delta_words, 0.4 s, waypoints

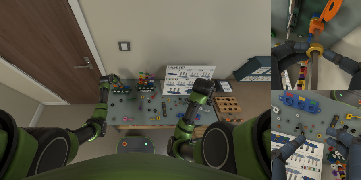R 388 638 283, 0 100 -1, -92 0 -38, 40, tips 0 -29 145, 12 28 146, -12 28 147. L -140 821 550, 47 87 17, -34 0 94, 22, tips 0 20 129, 12 -18 128, -12 -19 131. Base. Head 0 60. Camera 1700, 0 87 50, 100 0 0

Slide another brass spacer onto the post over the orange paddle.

R right 0 open 1t500501500i500499500m500500500 L down 44 tipaway 0 close 14t500494497i500505500m500507497 B500500500
